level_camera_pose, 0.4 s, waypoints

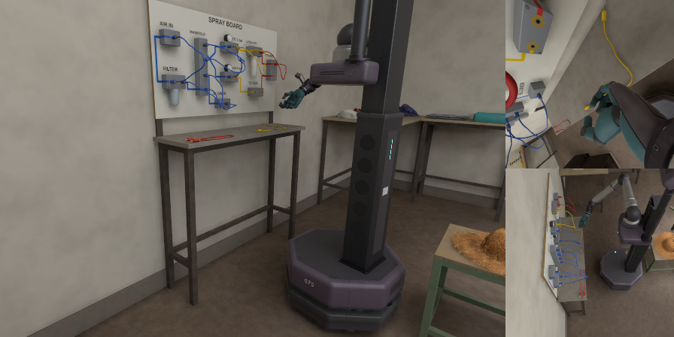R 155 59 1665, -74 13 -67, -31 82 49, 10, tips 17 29 106, 18 64 108, 7 44 74, -10 40 66, -22 39 60. Base. Camera 996, 0 25 97, 100 -2 0
R539515666426513433469582549010t500500500i500500500m500500500r500500500l500500500 B500500500

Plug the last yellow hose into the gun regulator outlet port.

R530525655445547431456554572011t500499500l501500499
